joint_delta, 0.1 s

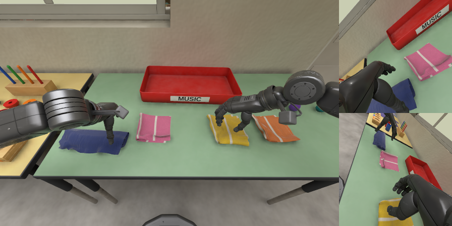R joints 101 69 -92 116 104 -54 -16, 439 -207 122, -3 4 -100, 50 86 2, 41, tips 15 19 125, 21 75 126, 4 75 125, -13 76 122, -28 78 110. L joints 83 58 -72 133 53 -87 71, 441 193 112, 0 0 -100, -100 1 0, 96, tips 15 12 123, 21 -104 125, 4 -106 125, -13 -107 122, -28 -104 102. Torso joints 206. Base. Head 0 40. Camera 141 0 512, 68 0 -74, 0 -100 0

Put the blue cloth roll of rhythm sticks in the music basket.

R499502500500501500498501t500500500m500500500l500500500 L501498500500500498501500t500500500i500498500m500499500r500500500l500500500 B505544499
